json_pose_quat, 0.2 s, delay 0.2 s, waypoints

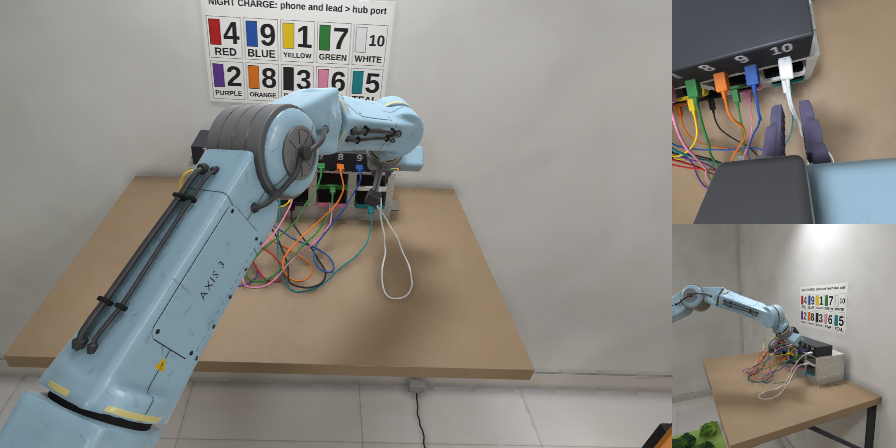R 847 -42 169, 60 24 -76, 37 -93 0, 16. Camera 15 -242 609, 78 27 -56, 36 -93 5
{"arm": {"position": [0.847, -0.042, 0.169], "rotation": [0.064, -0.923, -0.175, -0.338], "gripper": 0.016}}

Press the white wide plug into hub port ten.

{"arm": {"position": [0.864, -0.035, 0.149], "rotation": [0.063, -0.925, -0.175, -0.333]}}
